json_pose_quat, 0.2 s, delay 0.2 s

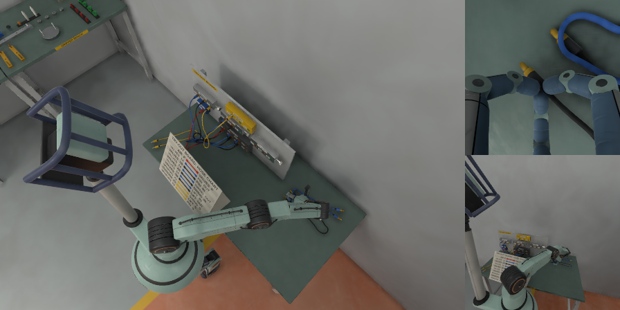R 561 -223 787, -2 58 -82, 3 -82 -58, 6, tips 0 -13 130, 10 4 132, -10 3 132. Base. Camera 66 -338 2278, 28 32 -90, 72 -69 -2
{"arm": {"position": [0.561, -0.223, 0.787], "rotation": [0.303, -0.953, -0.016, 0.003], "gripper": 0.006, "thumb": [0.000, -0.013, 0.130], "index": [0.010, 0.004, 0.132], "middle": [-0.010, 0.003, 0.132]}, "base": [0.000, 0.000, 0.000]}

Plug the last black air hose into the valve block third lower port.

{"arm": {"position": [0.560, -0.223, 0.788], "rotation": [0.304, -0.953, -0.020, 0.005], "gripper": 0.000, "thumb": [0.000, -0.009, 0.129], "index": [0.001, 0.000, 0.126], "middle": [0.000, 0.000, 0.126]}}
